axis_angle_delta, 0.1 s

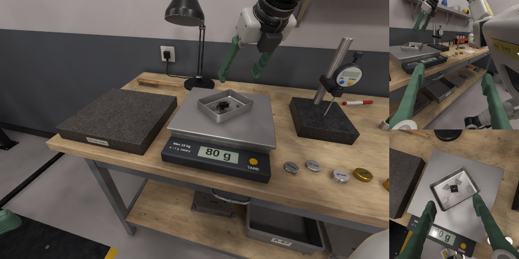R 572 -374 236, 49 -15 -86, -28 -96 1, 80. L 367 121 178, -9 -99 -7, -99 9 -6, 124. Camera 232 -43 408, 68 -39 -62, -49 -87 0

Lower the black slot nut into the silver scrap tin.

done
